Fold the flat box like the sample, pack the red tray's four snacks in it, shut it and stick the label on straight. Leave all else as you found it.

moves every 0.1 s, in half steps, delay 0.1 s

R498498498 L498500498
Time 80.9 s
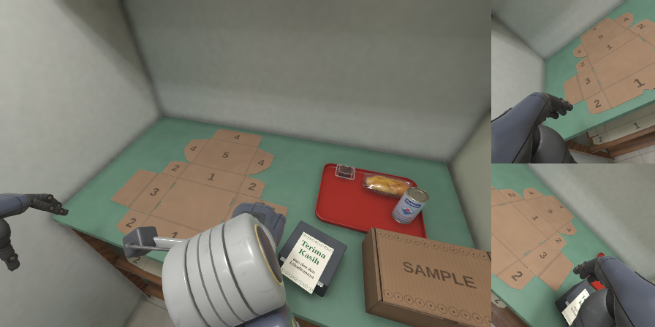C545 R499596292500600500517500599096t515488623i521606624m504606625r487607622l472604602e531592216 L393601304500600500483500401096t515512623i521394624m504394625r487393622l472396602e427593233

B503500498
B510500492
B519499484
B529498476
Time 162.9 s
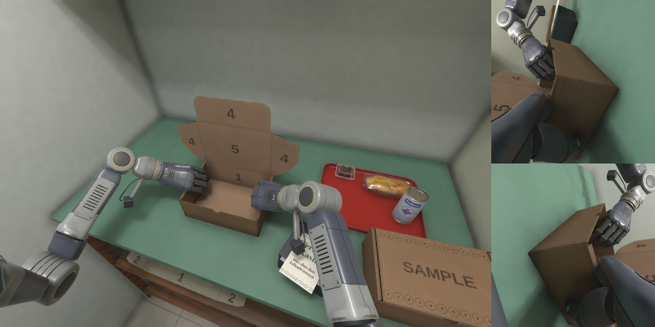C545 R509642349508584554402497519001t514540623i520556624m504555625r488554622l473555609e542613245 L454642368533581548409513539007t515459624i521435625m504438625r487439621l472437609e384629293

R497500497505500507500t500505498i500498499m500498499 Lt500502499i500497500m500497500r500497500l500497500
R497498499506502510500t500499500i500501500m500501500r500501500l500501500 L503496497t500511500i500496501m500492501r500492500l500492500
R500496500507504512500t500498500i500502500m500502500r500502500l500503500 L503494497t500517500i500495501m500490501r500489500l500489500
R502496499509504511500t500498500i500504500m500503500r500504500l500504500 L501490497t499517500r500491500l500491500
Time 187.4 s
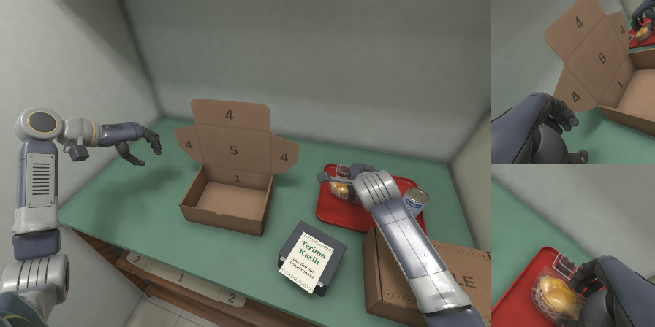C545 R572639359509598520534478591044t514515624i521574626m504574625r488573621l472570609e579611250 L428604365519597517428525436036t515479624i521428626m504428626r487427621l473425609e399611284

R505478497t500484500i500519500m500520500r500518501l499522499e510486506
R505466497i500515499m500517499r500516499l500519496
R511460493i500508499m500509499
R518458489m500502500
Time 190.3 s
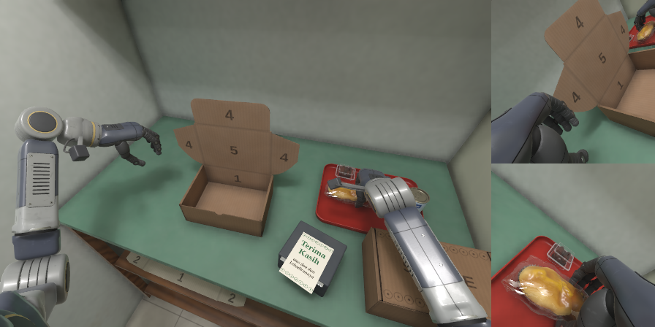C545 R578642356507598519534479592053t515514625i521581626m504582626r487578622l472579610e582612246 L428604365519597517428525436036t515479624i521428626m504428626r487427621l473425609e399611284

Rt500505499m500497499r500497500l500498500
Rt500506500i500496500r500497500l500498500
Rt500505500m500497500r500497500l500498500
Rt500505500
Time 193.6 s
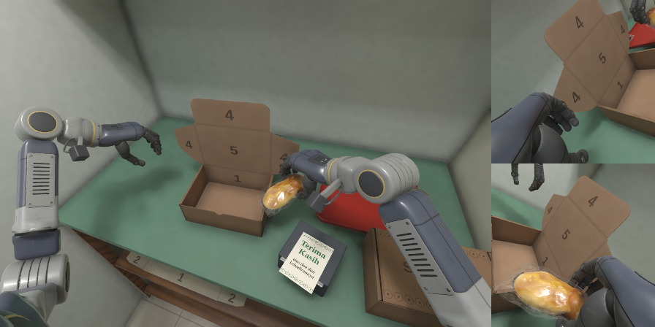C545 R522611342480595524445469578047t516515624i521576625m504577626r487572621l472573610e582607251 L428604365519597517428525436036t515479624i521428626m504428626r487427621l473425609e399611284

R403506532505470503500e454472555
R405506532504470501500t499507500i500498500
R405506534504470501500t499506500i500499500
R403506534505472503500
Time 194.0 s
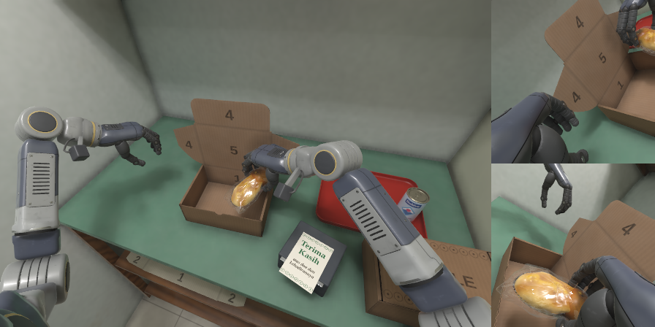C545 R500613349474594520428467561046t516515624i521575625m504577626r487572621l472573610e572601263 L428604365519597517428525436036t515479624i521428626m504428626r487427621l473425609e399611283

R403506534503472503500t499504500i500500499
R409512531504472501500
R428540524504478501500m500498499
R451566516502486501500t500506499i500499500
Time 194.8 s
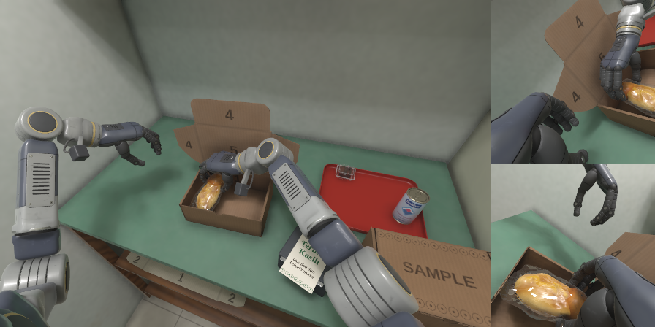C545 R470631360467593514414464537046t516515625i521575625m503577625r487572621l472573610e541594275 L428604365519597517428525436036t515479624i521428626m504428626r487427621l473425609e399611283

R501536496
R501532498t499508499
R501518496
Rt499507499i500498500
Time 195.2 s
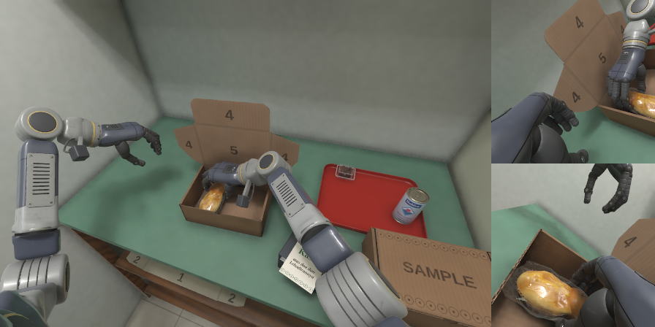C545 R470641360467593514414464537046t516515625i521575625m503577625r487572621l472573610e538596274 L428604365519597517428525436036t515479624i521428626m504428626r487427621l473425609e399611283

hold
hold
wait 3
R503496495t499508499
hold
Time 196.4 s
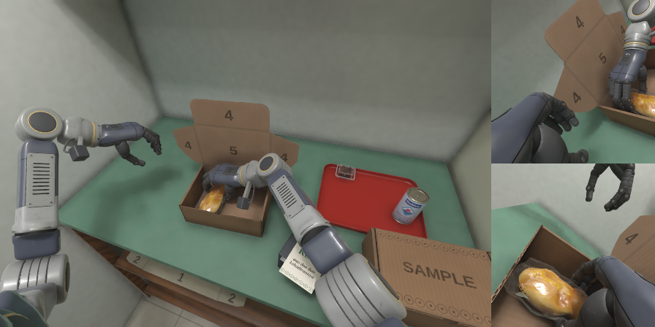C545 R471641360467593514414464537046t516515624i521575625m504577625r487572621l472573610e539597274 L428604365519597517428525436036t515479624i521428626m504428626r487427621l473425609e399611283

Rt499491500i500511500m500510500r501515500l500515499
Rt500490500i500510500m500509500
Ri500505500m500504500
Rt500498500
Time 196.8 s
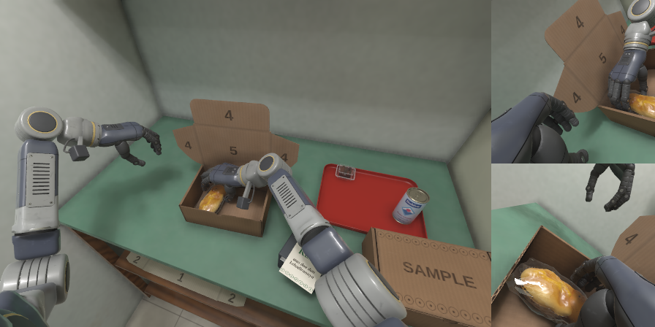C545 R471641360467593514414464537067t515506625i521588626m504588626r488587622l472589609e539597274 L428604365519597517428525436036t515479624i521428626m504428626r487427621l473425609e399611283

Rl500501500
R501492498
R501468498e512488507
R503440495
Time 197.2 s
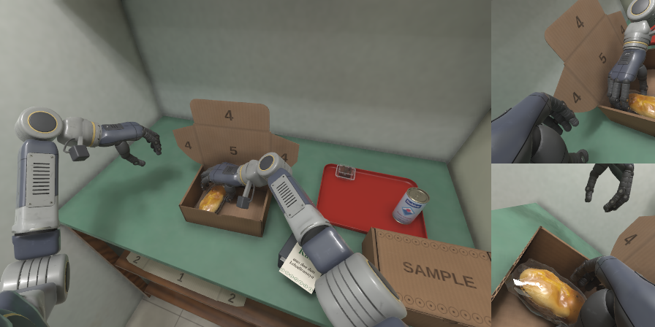C545 R471640360467593514414464537067t515505625i521588625m504588626r488588622l472590609e539596274 L428604365519597517428525436036t515479624i521428626m504428626r487427621l473425609e399611283

R503420489
R510412483499502502500
R533418475495512503500
R561434470489524507500
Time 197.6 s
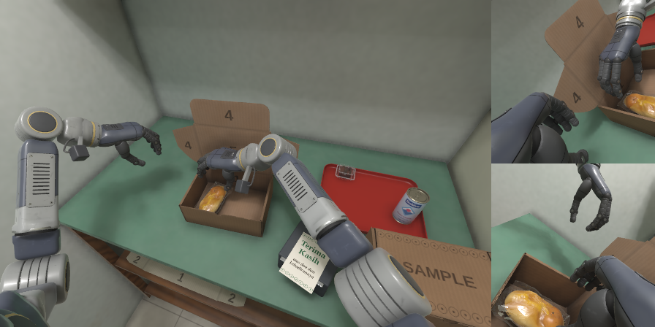C545 R474621357467593514416464541067t515505625i521588625m504588626r488588622l472590609e550595274 L428604365519597517428525436036t515479624i521428626m504428626r487427621l473425609e399611284

R584460467484534512500e588530466
R598482463481540513500
R600490463479542514500
R599490465479544514500
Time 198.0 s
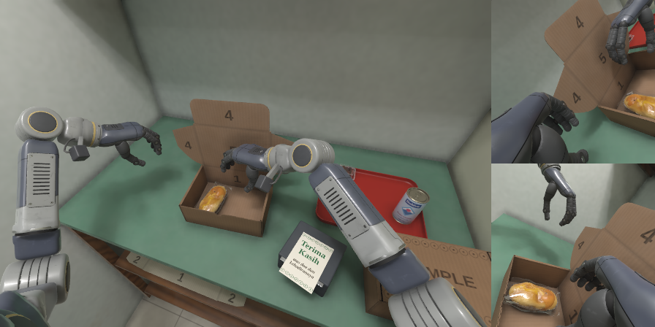C545 R492615351463592513432464564067t515505625i521588625m504588626r488588622l472590609e565601267 L428604365519597517428525436036t515479624i521428626m504428626r487427621l473425609e399611284

R599490467481544513500
R601490467481544513500e550526442
R603490466481544513500e544522444
R603492466481542515500e534524444
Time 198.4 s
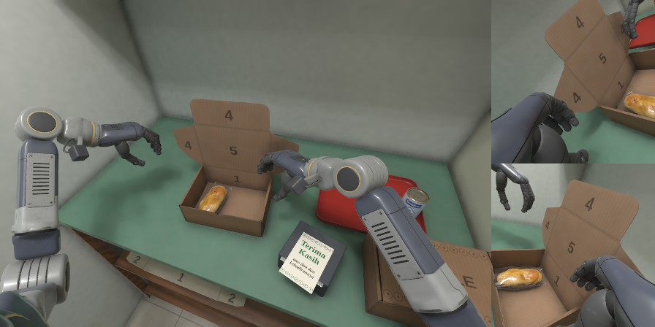C545 R514613344458590513463469588067t515505625i521588625m504588626r488588622l472590609e577609254 L428604365519597517428525436036t515479624i521428626m504428626r487427621l473425609e399611284

R601494469483542516500e523526445
R602496472486542518500e517528442
R605498474492542518500e508530440
R605500476497542521500e500534440
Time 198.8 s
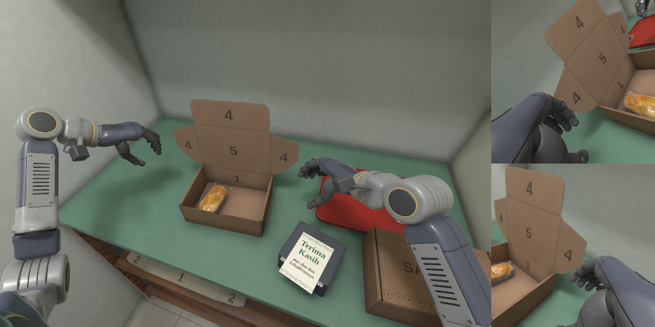C545 R536612338451585519497477597067t515505625i521588625m504588626r488588622l472590609e583615240 L428604365519597517428525436036t515479624i521428626m504428626r487427621l473425609e399611284

R606500480499542523500
R607500482501544522500
R605502482503544522500
R604504480504542524500
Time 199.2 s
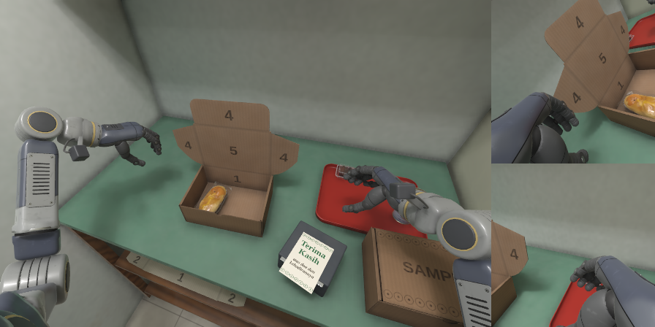C545 R563612334446575539538480590067t515505625i521588625m504588626r488588622l472590609e580624225 L428604365519597517428525436036t515479624i521428626m504428626r487427621l473425609e399611284

R604502480504542524500
R603502483503544522500e487514472
R603502483503544522500e490510478
R603502483504542524500e490508486
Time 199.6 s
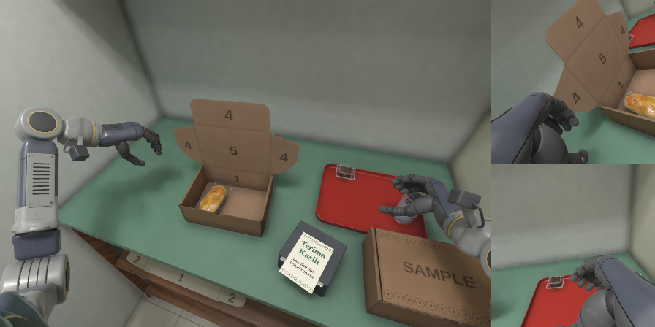C545 R583612331449565557565486575067t515505625i521588625m504588626r488588622l472590609e576628219 L428604365519597517428525436036t515479624i521428626m504428626r487427621l473425609e399611284

R598502482503542522500e492506492
R595504483503540520500e495502497
R577502487504532517500e498500500
R553500491503524512500e500500502
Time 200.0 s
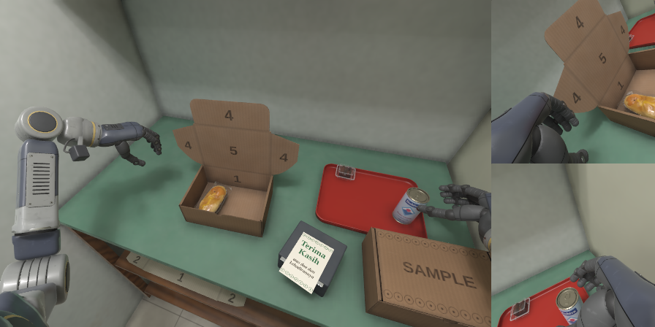C545 R605612328459555573586497551067t515505625i521588625m504588626r488588622l472590609e575629217 L428604365519597517428525436036t515479624i521428626m504428626r487427621l473425609e399611284

R527498493501514506500
hold
hold
hold
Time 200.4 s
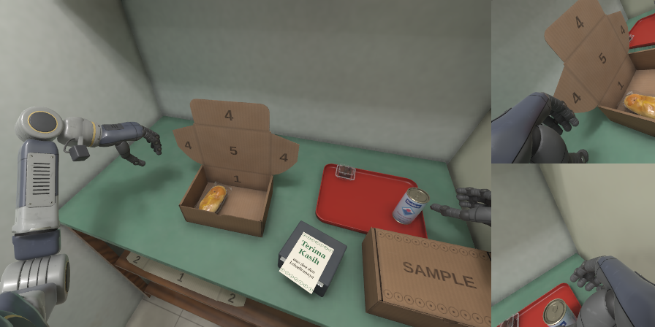C545 R610612327463553577590500543067t515505625i521588625m504588626r488588622l472590609e575629217 L428604365519597517428525436036t515479624i521428626m504428626r487427621l473425609e399611284

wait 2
R498500500
hold
R498500499
R500500498
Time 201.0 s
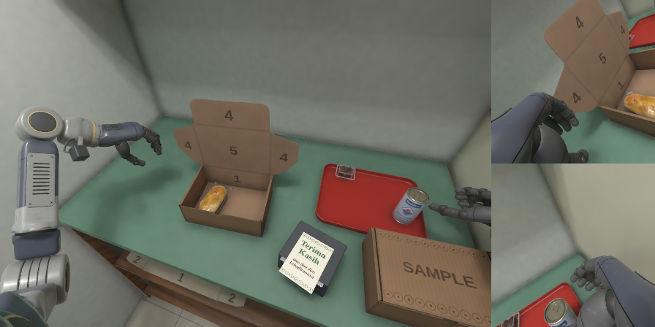C545 R610613328463553577590500543067t515505625i521588625m504588626r488588622l472590609e574629217 L428604365519597517428525436036t515479624i521428626m504428626r487427621l473425609e399611284

hold
Rt500499500i500501500m500501500r500502500l500502499
R497510505
R492528516
R487542524m500501500
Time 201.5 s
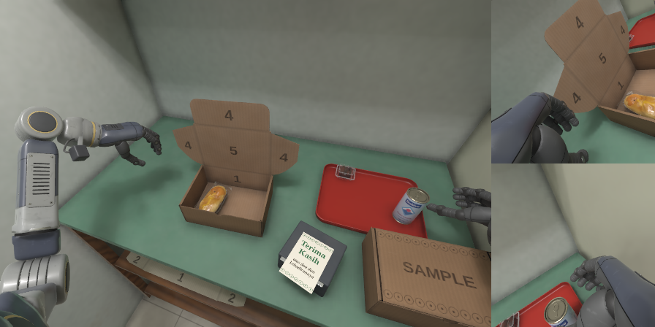C545 R609614329463553577590500543069t515505625i521589626m504589626r488589622l473589609e574629218 L428604365519597517428525436036t515479624i521428626m504428626r487427621l473425609e399611284

R486546528
R486544528
R487540524
R489536521500500500500
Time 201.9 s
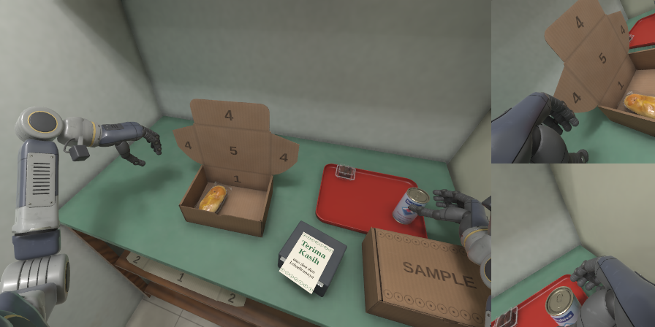C545 R606624335463553576590500543069t515505625i521589626m504589625r488590622l473588609e571630219 L428604365519597517428525436036t515479624i521428626m504428626r487427621l473425609e399611284

R488532519
R493522512
R497510505
hold
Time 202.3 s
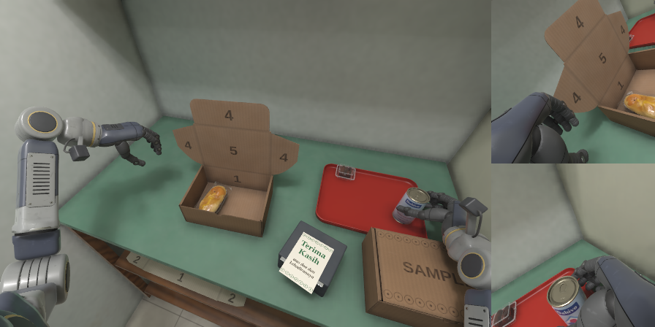C545 R604631339463553576590500544069t515505625i521589626m504589625r488590622l473588609e570631220 L428604365519597517428525436036t515479624i521428626m504428626r487427621l473425609e399611284

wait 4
R503498497
hold
R501498496
hold
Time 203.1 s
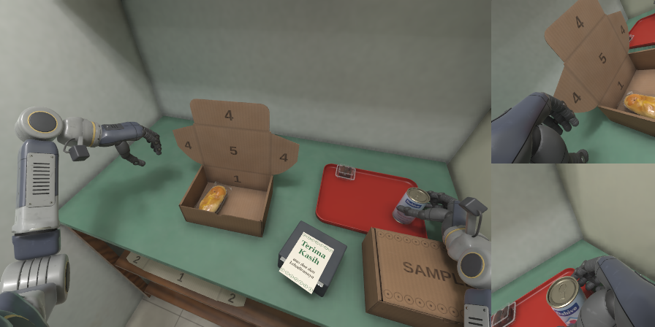C545 R605631339463553576590500544069t515505625i521589625m504589625r488590622l473588609e570631220 L428604365519597517428525436036t515479624i521428626m504428626r487427621l473425609e399611284

hold
Rt500504500i500495500m500495500r500495500l499497500
Rt500511500i500488500m500488500r500488500l499491500
Rt500511500i500488500m500488500r500488500l499492499
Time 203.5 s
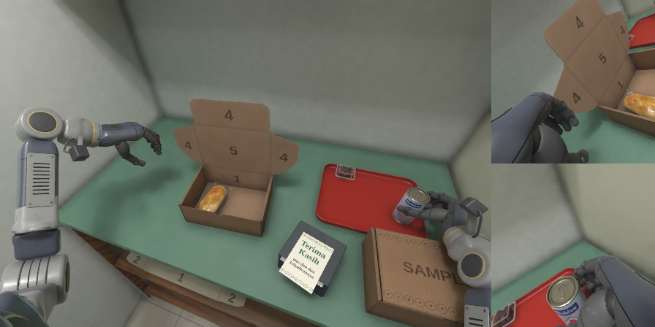C545 R604630339463553576590500543064t515507625i521586626m504586626r488587622l473585610e570631220 L428604365519597517428525436036t515479624i521428626m504428626r487427621l473425609e399611284

Rt500510500i500488500m500488500r500488500l500495498
Rt500510500i500498500m500487500r500488500l500492499
Rt500503499i500498499m500499499r500496500l500496500
Rt501512498i499495499m500499498
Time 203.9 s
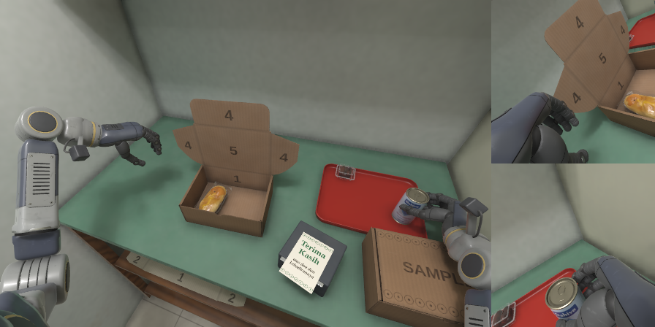C545 R605630339463553576590500543047t515514625i521576626m504575627r488571622l473574609e570631220 L428604365519597517428525436036t515479624i521428626m504428626r487427621l473425609e399611284

Rt501521496i499490498m500497497
Rt501521496m500495498r500498499
Rt501522496i500487498m500492499r500496499l500497500
R503494495i500486498
R508476484
R515454469
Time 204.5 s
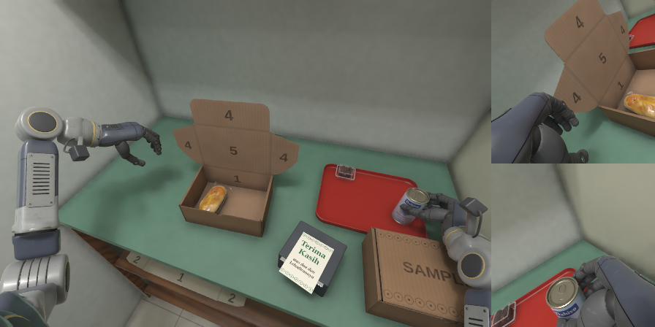C545 R604630339463553576590500544045t515516624i521576625m503576625r488572622l473572609e570631220 L428604365519597517428525436036t515479624i521428626m504428626r487427621l473425609e399611284

R516434457500500498500e518494489
R505428453499498494500
R464440470494492483500
R419458489487486472500
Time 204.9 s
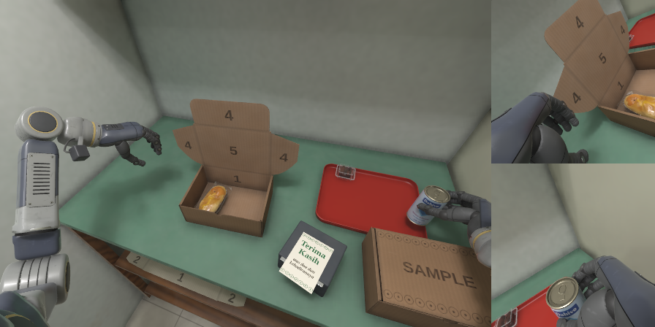C545 R606617330465555575590497544045t515516624i521576625m503576626r488571621l473571609e572630218 L428604365519597517428525436036t515479624i521428626m504428626r487427621l473425609e399611284

R394476504485484467500
R391486511485486467500
R392490512485486467500e502494526
R392490512485484467500e508488533
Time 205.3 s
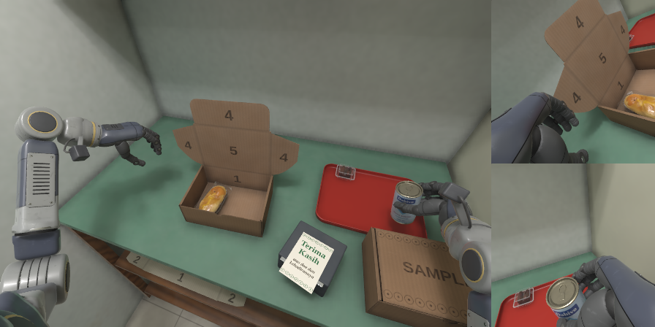C545 R584613331473572564581482555045t515516624i521576625m503576626r488571621l473571609e571630222 L428604365519597517428525436036t515479624i521428626m504428626r487427621l473425609e399611284

R392492512485484467500e509484543
R390492513485484467500e507480554
R390492513485484467500e504474565
R390492513485484467500e500466574
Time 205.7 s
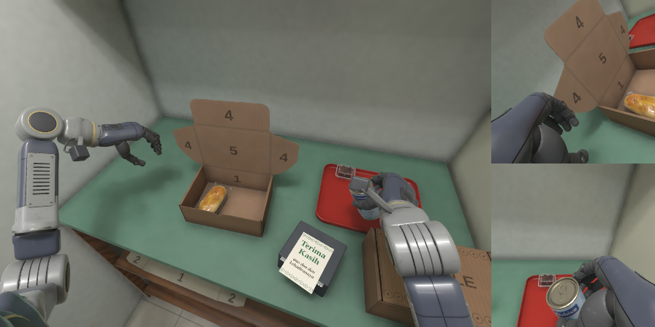C545 R563612334484583554570470565045t515515624i521576625m503576626r488571621l473571609e572627230 L428604365519597517428525436036t515479624i521428626m504428626r487427621l473425609e399611284

R392492514485486467500e491460581
R392494514485486467500e480456585
R391498517485484467500e468452586
R392500523485484465500e455448585
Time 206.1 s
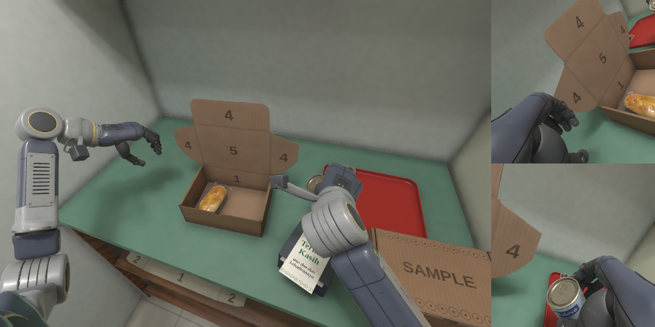C545 R539611337502590543553462576045t515515624i521576625m503576626r488570621l473571609e570619247 L428604365519597517428525436036t515479624i521428626m504428626r487427621l473425609e399611284

R395502526485482463500e444444582
R396506530482482461500e432442575
R397508534482484461500e419440565
R395508534485482463500e409440556
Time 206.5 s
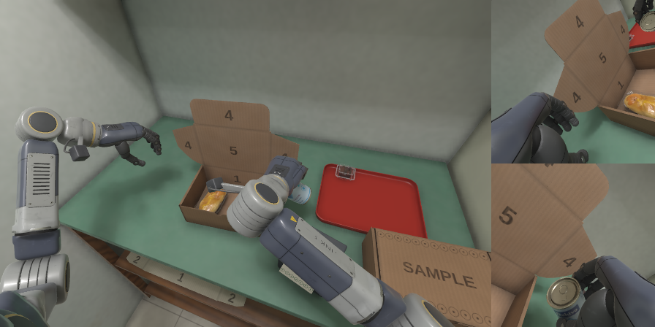C545 R516612344524592533531461587045t515515624i521576625m503575626r488570621l473571609e558607265 L428604365519597517428525436036t515479624i521428626m504428626r487427621l473425609e399611284

R396512536485482463500
R401522535485482463500
R423546531488486470500
R451570529491490480500
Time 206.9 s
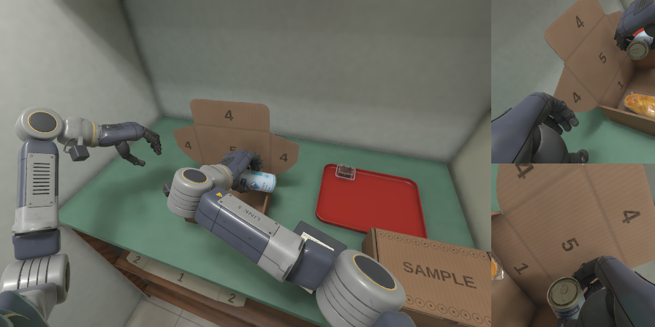C545 R494616352546585525508467594045t515516624i521576626m503575626r488569621l473571609e536594275 L428604365519597517428525436036t515479624i521428626m504428626r487427621l473425609e399611284

R483580521496494491500
R503576512
R509562504
R504546499
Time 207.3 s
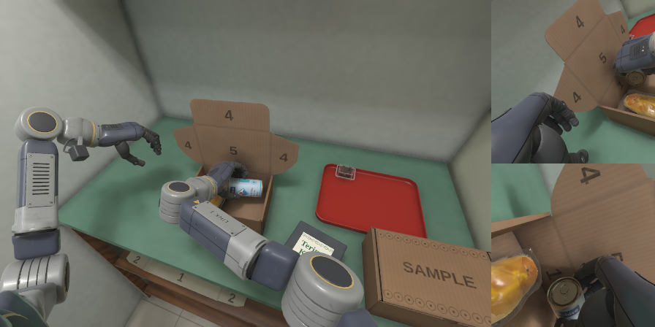C545 R488632357554581524501471596045t515516624i521576626m503575626r488569621l473571609e525595273 L428604365519597517428525436036t515479624i521428626m504428626r487427621l473425609e399611284

R501538498
R501534498
R501520496
hold
